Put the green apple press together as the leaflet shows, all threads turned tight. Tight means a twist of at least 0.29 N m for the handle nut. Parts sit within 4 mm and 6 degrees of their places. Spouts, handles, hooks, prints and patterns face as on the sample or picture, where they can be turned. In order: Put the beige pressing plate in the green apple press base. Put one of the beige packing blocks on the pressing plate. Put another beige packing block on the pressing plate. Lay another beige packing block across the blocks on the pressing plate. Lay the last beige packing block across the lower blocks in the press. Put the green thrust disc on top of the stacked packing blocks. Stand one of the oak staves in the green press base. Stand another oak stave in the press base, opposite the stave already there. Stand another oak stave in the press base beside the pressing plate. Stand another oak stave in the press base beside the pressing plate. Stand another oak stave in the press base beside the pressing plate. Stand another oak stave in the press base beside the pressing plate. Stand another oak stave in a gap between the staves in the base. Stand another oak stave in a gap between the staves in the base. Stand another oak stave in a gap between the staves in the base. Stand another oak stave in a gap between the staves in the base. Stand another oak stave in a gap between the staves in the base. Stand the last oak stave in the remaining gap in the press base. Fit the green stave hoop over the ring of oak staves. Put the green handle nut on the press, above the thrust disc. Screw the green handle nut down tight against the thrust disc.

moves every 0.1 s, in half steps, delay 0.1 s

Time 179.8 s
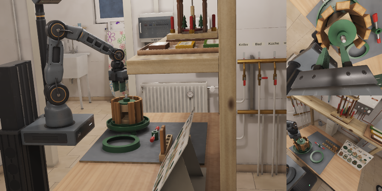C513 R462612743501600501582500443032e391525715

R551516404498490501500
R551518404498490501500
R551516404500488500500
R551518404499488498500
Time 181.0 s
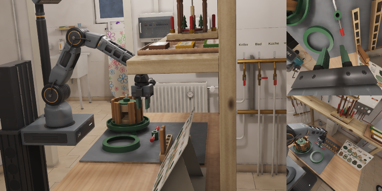C513 R495622683500600501594500465032e420534702

R551518404500488500500
R550518406500488500500
R550518406497488499500
R549518409497490499500
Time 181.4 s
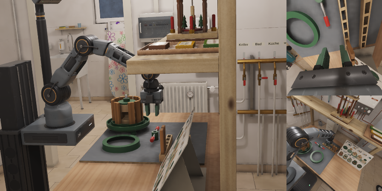C513 R506625663500600501597500474032e432544692

R546516412500490500500
R537514434500492500500
R524510458
R511504482497498499500
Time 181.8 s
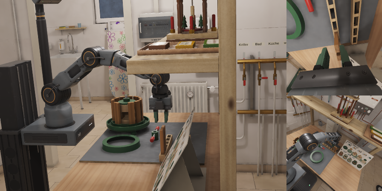C513 R514628647500600500598500480032e440557683

hold
hold
hold
R503514501
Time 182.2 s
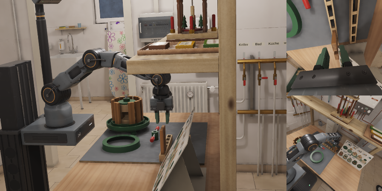C513 R515628645500600500598500481032e442559682

R503530501
R503538501502500499500
R503532501
R500520500
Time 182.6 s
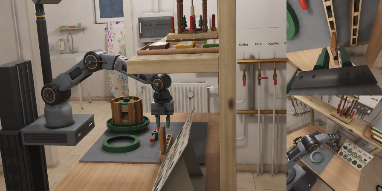C513 R516634645500600500598500481032e443561681

hold
hold
R500498500500500500475
hold
hold
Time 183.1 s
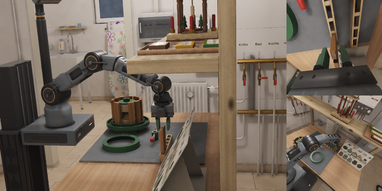C513 R516636645500600500598500481032e443562681

hold
hold
hold
R500498500
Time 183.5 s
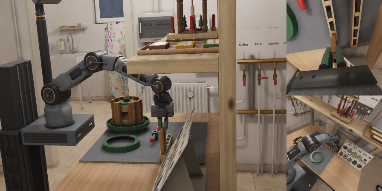C513 R516636645500600500598500481013e443562681

R500484500
R500466500
R498450501
R494442506500498500500
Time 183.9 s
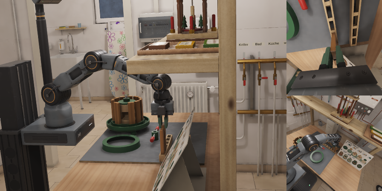C513 R516632645501600500598500481013e443561681

R482452521500494500500
R465472540500492500500
R447484561500488500500
R435488575500486500500
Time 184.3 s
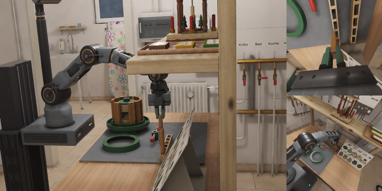C513 R512623650501600500599499484013e438553685

R430488584500486500500
R427490582501486502500
R427490582501486502500
R430490584503486501500
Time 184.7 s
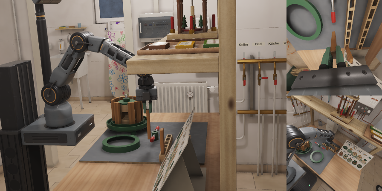C513 R497621666501600500600499495013e425538695

R428490584502486499500
R428490584500486500500
R428488584501488502500
R430488584501488502500
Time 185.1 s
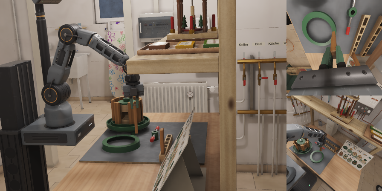C513 R481619684502600500600498505013e409529704

R430490584503486501500
R428490584502486499500
R428490584500486500500
R430490586501486502500
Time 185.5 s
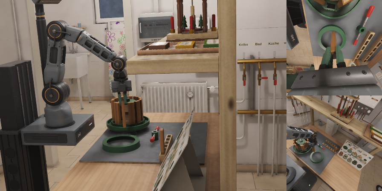C513 R466617702502600501599498515013e393525710

R438494589501486502500
R444500594503486501500
R453506597503486501500
R463510593503486501500
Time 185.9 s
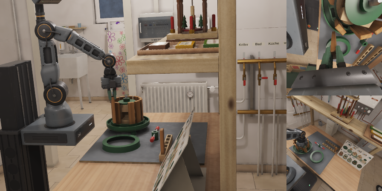C513 R452616720501600500597499525013e379525711

R477510574500490500500
R488506551500494500500
R496504525
R501500508
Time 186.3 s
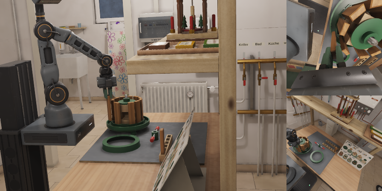C513 R446618736501600500595499532013e378525709

hold
hold
R516500503
R528502507
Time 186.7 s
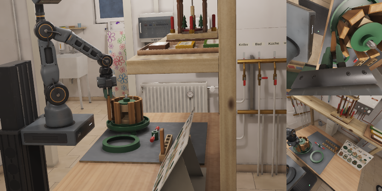C513 R446618737501600501595499532013e378525710

R530510507
R521518505
R510522503502500499500
R503524501
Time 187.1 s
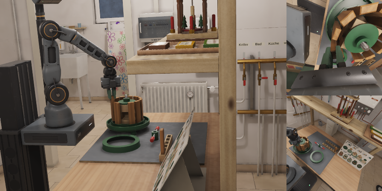C513 R451620738501600501595499532013e385524712

R499524498
R499524498
R502520499
R500516500
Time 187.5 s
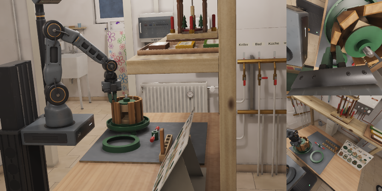C513 R451626738501600502595499532013e388525713

R500510500
hold
hold
R500504500500498500510
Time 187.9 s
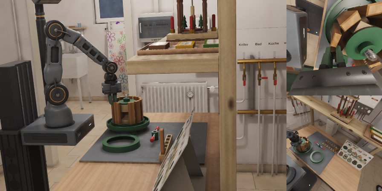C513 R451627738501600501595499532013e390525714

R500504500500500500508
hold
hold
hold
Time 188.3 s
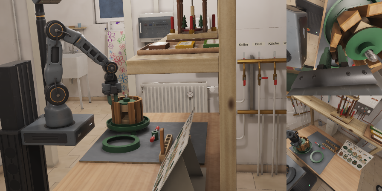C513 R451628738501600501595499532023e390525714

hold
R500490500
R500476500
R502460495
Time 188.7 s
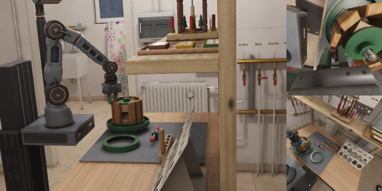C513 R451626738501600501595499532021e390525714

R508448487500504500500
R520454467500510500511
R533478444501512502500
R543500424499512503500
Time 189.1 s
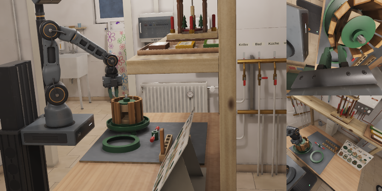C513 R454617733501600502596498528021e384524712

R554508411498512501500
R555512407500512500500
R556514404500512500500
R556514404497514499500
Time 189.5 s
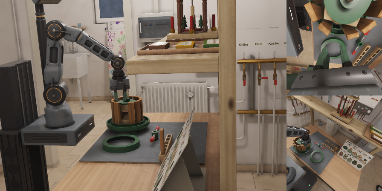C513 R465619715500600502598500519032e392525712

R557514402497514499500
R556514404498512501500
R556514404498512501500
R558514404499514498500
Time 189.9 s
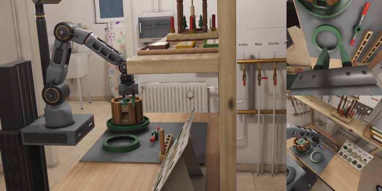C513 R477621695500600501600500510032e405527708

R558514404499514498500
R556514404498512501500
R556514404498512501500
R556514404497514499500
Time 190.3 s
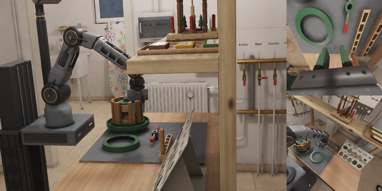C513 R489624675500600501600500500032e418533700

R556514404499514498500
R558514404500512500500
R558514406498512501500
R556514406498514501500
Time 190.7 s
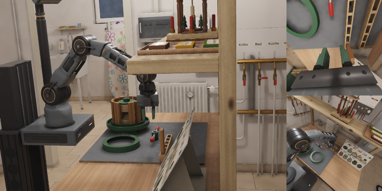C513 R502626654500600501600500491032e430543689

R553514410499514498500
R545514423499510498500
R533510448500506500500
R519506470498504501500
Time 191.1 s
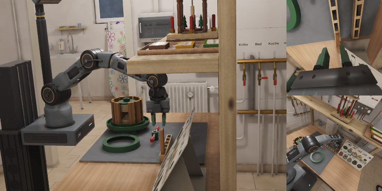C513 R512629637500600501598500482032e440559678

hold
hold
hold
R503512501499500498500
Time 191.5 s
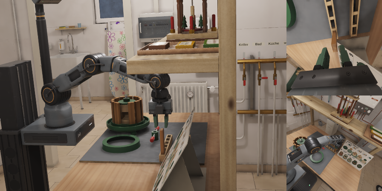C513 R513629634499600500598501481032e442564676

R504524501499500496500
R503532501
R500530500
R500518500
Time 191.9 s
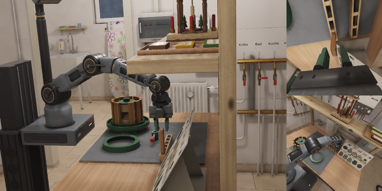C513 R514634635501600500598499481032e442565676

hold
hold
R500500500500500500475
hold
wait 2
